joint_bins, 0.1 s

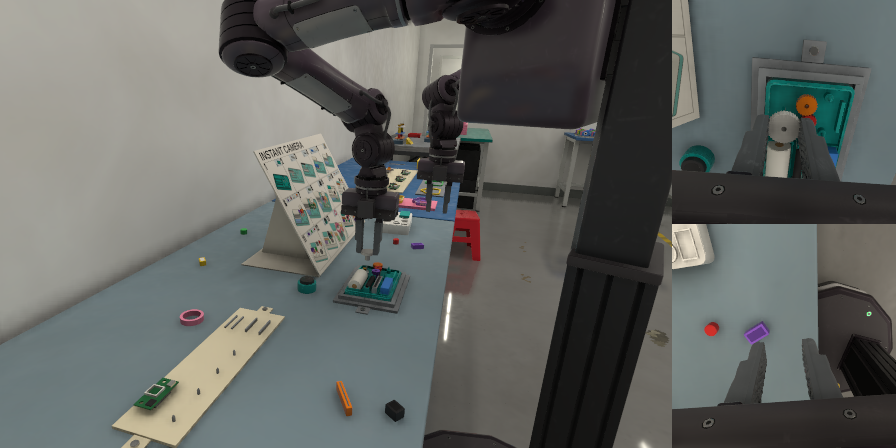R joints 88 65 -122 131 -64 -22 41, 289 -241 110, 0 0 -100, -94 -34 0, 30. L joints 78 19 -113 110 -68 -20 -70, 315 38 75, 0 0 -100, -94 -34 0, 25. Torso joints 779. Base. Camera -124 741 391, 57 -76 -31, -80 -61 3

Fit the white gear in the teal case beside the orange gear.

128 128 128 128 128 128 128 70 127 128 128 127 129 128 127 0 128 128 128 128
